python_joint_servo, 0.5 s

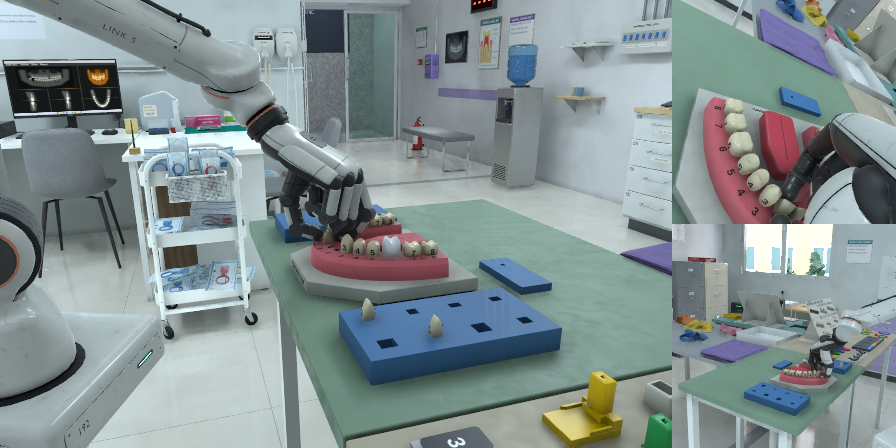R joints -35 -15 132 -50 46 54, 466 200 47, 1 0 -100, 99 -10 1, 6, tips 24 46 154, 26 83 155, 9 64 89, -15 61 80, -31 60 72. Torso joints 355. Base. Camera 571 -543 301, -12 95 -28, 99 12 -2
arm.servo_j([-0.614, -0.263, 2.300, -0.876, 0.806, 0.940])
arm.gripper.move(0.006)
arm.move_thumb(0.024, 0.046, 0.154)
arm.move_index(0.026, 0.083, 0.155)
arm.move_middle(0.009, 0.064, 0.089)
arm.move_ring(-0.015, 0.061, 0.080)
arm.move_little(-0.031, 0.060, 0.072)
torso.move(0.355)
base.move(0.000, 0.000, 0.000)

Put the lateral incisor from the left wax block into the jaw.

arm.servo_j([-0.614, -0.279, 2.276, -0.858, 0.845, 0.891])
arm.gripper.move(0.019)
arm.move_thumb(0.024, 0.037, 0.155)
arm.move_index(0.024, 0.092, 0.156)
arm.move_middle(0.009, 0.062, 0.105)
arm.move_ring(-0.014, 0.057, 0.090)
arm.move_little(-0.031, 0.056, 0.081)
